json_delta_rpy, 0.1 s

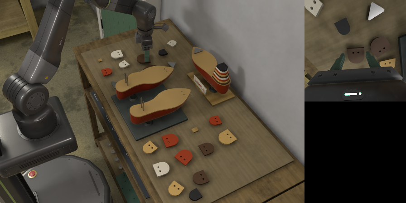R 603 157 899, 0 0 -100, -31 -95 0, 66. Base. Camera 106 -909 1919, 29 59 -76, 90 -44 0

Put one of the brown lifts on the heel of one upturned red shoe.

{"arm": {"position": {"x": -0.6, "y": -0.1, "z": -4.6}, "rotation": {"roll": -0.1, "pitch": 0.0, "yaw": -0.2}}}
